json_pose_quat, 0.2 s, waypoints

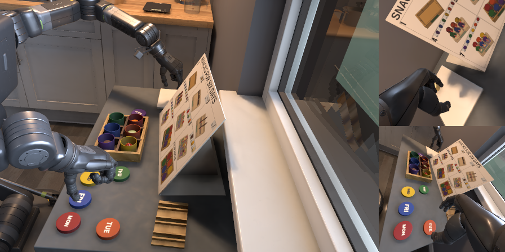R 442 -345 142, 0 0 -100, 64 77 0, 62, tips 15 8 124, 24 85 126, 6 85 126, -10 40 66, -21 39 59. L 623 285 80, 10 17 -98, -89 46 -1, 25, tips 15 -19 124, 15 -75 125, 7 -44 74, -10 -40 66, -21 -39 59. Base. Camera 597 -821 641, 8 82 -56, 100 -5 8
{"right": {"position": [0.442, -0.345, 0.142], "rotation": [0.001, 0.338, 0.941, 0.002], "gripper": 0.062, "thumb": [0.015, 0.008, 0.124], "index": [0.024, 0.085, 0.126], "middle": [0.006, 0.085, 0.126], "ring": [-0.010, 0.040, 0.066], "little": [-0.021, 0.039, 0.059]}, "left": {"position": [0.623, 0.285, 0.080], "rotation": [0.086, -0.519, 0.849, 0.047], "gripper": 0.025, "thumb": [0.015, -0.019, 0.124], "index": [0.015, -0.075, 0.125], "middle": [0.007, -0.044, 0.074], "ring": [-0.010, -0.040, 0.066], "little": [-0.021, -0.039, 0.059]}, "base": [0.000, 0.000, 0.000]}

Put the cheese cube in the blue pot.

{"right": {"position": [0.442, -0.346, 0.141], "rotation": [0.000, 0.332, 0.943, 0.001], "gripper": 0.063, "thumb": [0.015, 0.007, 0.124], "little": [-0.022, 0.039, 0.059]}, "left": {"position": [0.708, 0.338, 0.072], "rotation": [0.090, -0.521, 0.847, 0.049], "index": [0.015, -0.074, 0.125]}, "base": [0.000, -0.001, 0.001]}
